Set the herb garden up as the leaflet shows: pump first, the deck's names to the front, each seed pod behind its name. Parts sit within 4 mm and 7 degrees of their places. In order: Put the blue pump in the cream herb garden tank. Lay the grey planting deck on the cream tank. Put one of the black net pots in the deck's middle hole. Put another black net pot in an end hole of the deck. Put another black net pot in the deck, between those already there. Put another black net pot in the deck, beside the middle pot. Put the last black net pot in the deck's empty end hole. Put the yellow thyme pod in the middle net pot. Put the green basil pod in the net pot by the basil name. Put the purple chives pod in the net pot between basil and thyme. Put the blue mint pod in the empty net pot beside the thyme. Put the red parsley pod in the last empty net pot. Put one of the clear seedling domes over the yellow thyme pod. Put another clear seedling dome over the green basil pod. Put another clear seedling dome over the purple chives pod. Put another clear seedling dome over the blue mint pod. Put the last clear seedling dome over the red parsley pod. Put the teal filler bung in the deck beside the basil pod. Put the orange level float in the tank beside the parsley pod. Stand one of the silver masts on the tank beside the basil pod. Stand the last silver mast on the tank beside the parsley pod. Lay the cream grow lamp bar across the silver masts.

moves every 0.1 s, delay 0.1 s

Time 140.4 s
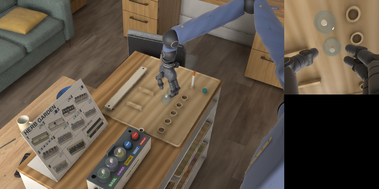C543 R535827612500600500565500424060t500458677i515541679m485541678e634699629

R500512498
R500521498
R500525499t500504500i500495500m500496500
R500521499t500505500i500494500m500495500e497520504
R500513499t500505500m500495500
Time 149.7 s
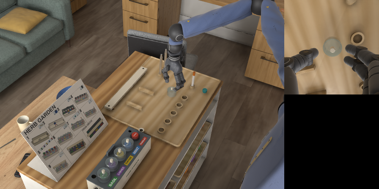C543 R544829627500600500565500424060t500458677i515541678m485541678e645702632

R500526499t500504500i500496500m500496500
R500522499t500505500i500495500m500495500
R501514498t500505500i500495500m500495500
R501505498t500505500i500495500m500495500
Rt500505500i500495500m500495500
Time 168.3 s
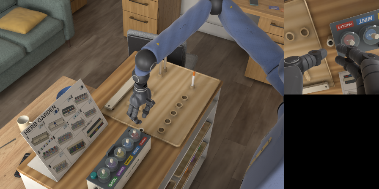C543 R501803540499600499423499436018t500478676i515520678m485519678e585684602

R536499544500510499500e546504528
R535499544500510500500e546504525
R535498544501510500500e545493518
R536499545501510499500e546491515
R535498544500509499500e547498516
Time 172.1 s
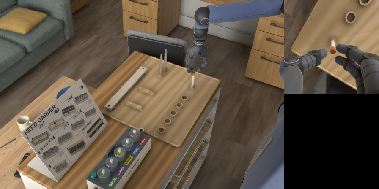C543 R577813641500600500400500494018t500478676i515520678m485519678e682704632

R500505498t500504500i500495500m500495500
Rt500504500i500495500m500495500
Rt500504500i500495500m500495500
Rt500504500i500495500m500495500
Rt500504500i500495500m500495500
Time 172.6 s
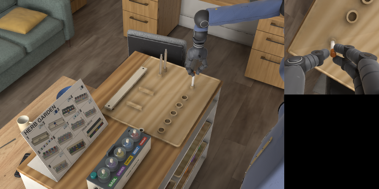C543 R577817641500600500400500494005t500485676i515513678m485513678e682705632

Rt500499500i500495500m500495500
R500495499t500502499i500499499m500499499
R501488499m500499499e499494499
R498481495t500505499i500499499m500498499
R493476490
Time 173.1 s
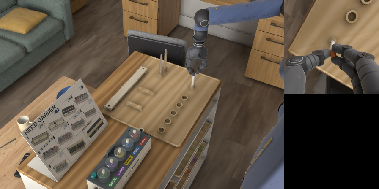C543 R577815642500600500400500494001t500486676i515510678m485510678e682704632

R484477480
R473482468
R465487459e466484500
R463489457e462484499
R463489456e461485498
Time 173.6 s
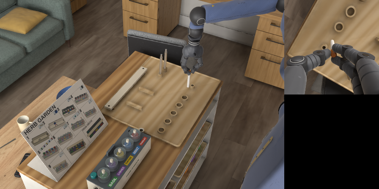C543 R566806629499600500400499494000t500487677i515510678m485510678e672697631

R463490456e461486497
R463491455500500501500e460488496
R463491455e459488494
R463490456e459489493
R462490456499500501500e458490492
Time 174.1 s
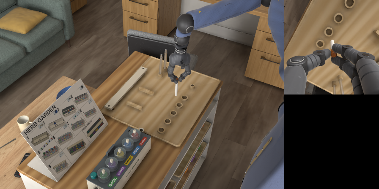C543 R547802606499600501400499494000t500488677i515510678m485509678e650688628

R463490456e459491491
R463491456e459491489
R463491456500500502500e458493487
R462490455e457493485
R464490456e457493483
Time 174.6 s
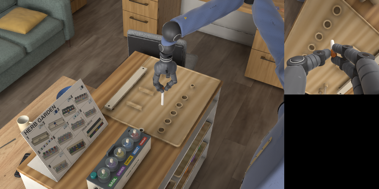C543 R529798585499600500400499494000t500488677i515510678m485509678e625682621

R463491456e456494481
R462491456499500501500e457495480
R463491456e459496479
R463491456e459497477
R463492456500500501500e458498475
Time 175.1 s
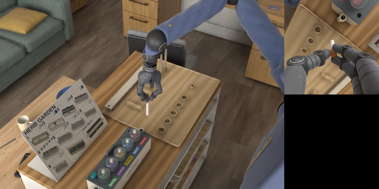C543 R507793559497600500400497495000t500488677i515510678m485509678e601677609

R464493457e460499474
R466495459e462501474
R472500466500500501500e469504479
R482504478e480506488
R492505488e490506495
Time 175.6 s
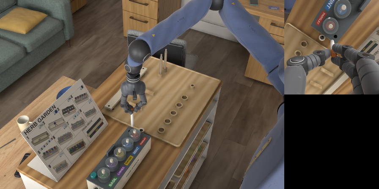C543 R489791538497600500400497495000t500488677i515510678m485509678e580675594

R498502495
hold
hold
R501501498
R501505498
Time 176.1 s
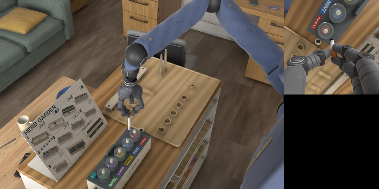C543 R487792535496600500400496495000t500488677i515510678m485509678e577676592

R501508498
R501509499
R501513499
R501518499
R501523498
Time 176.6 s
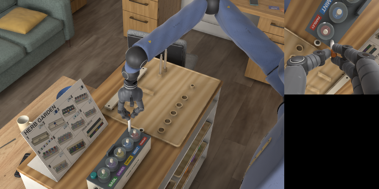C543 R487796535496600500400496495000t500488677i515510678m485509678e576680593

R500526498e492517502
R500527499e492516501
R501524499e494515502
R501518498
R501514499
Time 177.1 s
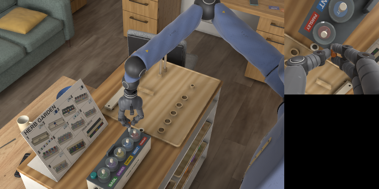C543 R487811535497600500400497495000t500488677i515510678m485509678e573687594

R501511499
R500509499
R500505498
hold
hold
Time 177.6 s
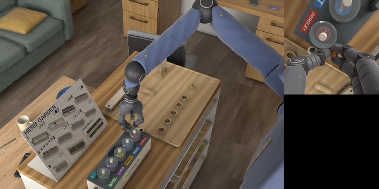C543 R487817535496600500400496495000t500488677i515510678m485509678e572691595

hold
Rt500502499m500499499
Rt500498500i500502500m500503500
Rt500494500i500507500m500507500
Rt500493500i500508500m500508500
Ri500507500m500507500
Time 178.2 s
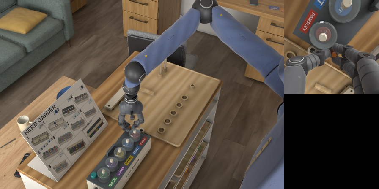C543 R487817535496600500400496495004t500485676i515512678m485512678e572691595

hold
Ri500501500m500501500
hold
R501495499t500496500i500504500m500504500
R501488499
R502480504
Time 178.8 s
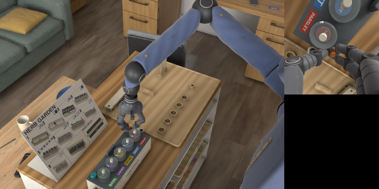C543 R487817535496600500400496495016t500480676i515518678m485518678e572691595

R505473513e514485505
R510473527500499500500e522484511
R515480541500498499500e529490518
R517488550500498499500e532496522
R518492552500498499500e533499522
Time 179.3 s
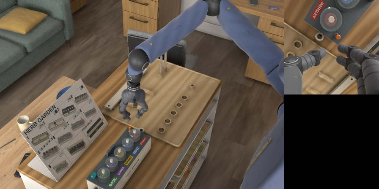C543 R491806546496600500400496493023t500476677i515522678m485522678e582684600

R518493552501497500500e533499521
R518494552501497500500e532500519
R518494552501497499500e530500517
R519494552500497499500e528501515
R518493552500497499500e528501514
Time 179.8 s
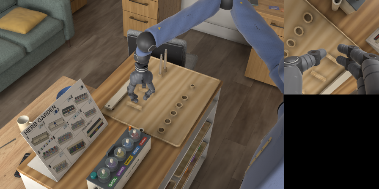C543 R500803575497600500401497488023t500476677i515522678m485522678e600683611

R518494552501498499500e526502512
R518494553501498499500e524502511
R518494552501497499500e523502510
R518493552501497500500e520501508
R519494551501497500500e519502507
